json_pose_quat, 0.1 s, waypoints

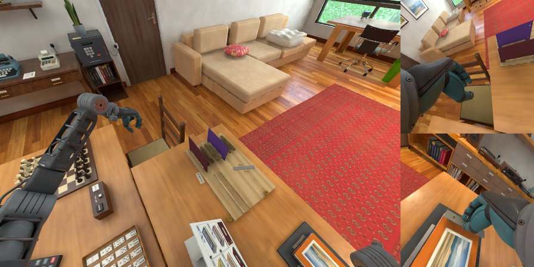R 361 -497 83, 2 1 -100, -60 -80 -2, 7, tips 15 36 124, 23 56 125, 6 59 125, -10 42 56. L 593 511 283, -6 -1 -100, -99 14 6, 20, tips 15 -29 124, 24 -64 125, 6 -64 125, -10 -40 66. Base. Camera 233 28 817, 62 24 -75, 36 -93 0
{"right": {"position": [0.361, -0.497, 0.083], "rotation": [0.008, -0.948, 0.318, -0.006], "gripper": 0.007, "thumb": [0.015, 0.036, 0.124], "index": [0.023, 0.056, 0.125], "middle": [0.006, 0.059, 0.125], "ring": [-0.010, 0.042, 0.056]}, "left": {"position": [0.593, 0.511, 0.283], "rotation": [0.026, 0.656, -0.754, -0.016], "gripper": 0.020, "thumb": [0.015, -0.029, 0.124], "index": [0.024, -0.064, 0.125], "middle": [0.006, -0.064, 0.125], "ring": [-0.010, -0.040, 0.066]}, "base": [0.000, 0.000, 0.000]}

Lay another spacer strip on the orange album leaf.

{"right": {"position": [0.362, -0.499, 0.081], "gripper": 0.000, "thumb": [0.016, 0.043, 0.122], "index": [0.023, 0.055, 0.125], "middle": [0.006, 0.055, 0.123]}, "left": {"rotation": [0.024, 0.654, -0.756, -0.014], "index": [0.024, -0.065, 0.125], "ring": [-0.010, -0.041, 0.065]}, "base": [0.000, 0.000, 0.001]}
